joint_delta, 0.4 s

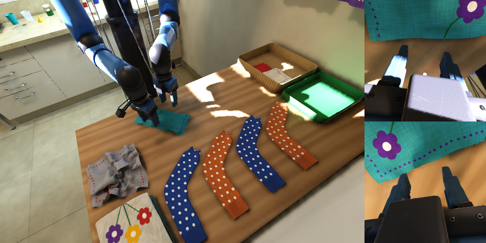R joints -16 11 85 4 -94 -106, 490 -82 57, 1 8 -100, 85 53 5, 54. L joints -29 2 96 -1 -93 -29, 422 31 57, 8 -2 -100, -85 -53 -6, 54. Torso joints 770. Base. Camera 984 -113 601, -60 21 -77, 42 90 -8

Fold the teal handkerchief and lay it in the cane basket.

R485533444495495415500 L489519468520504613500 B500500500
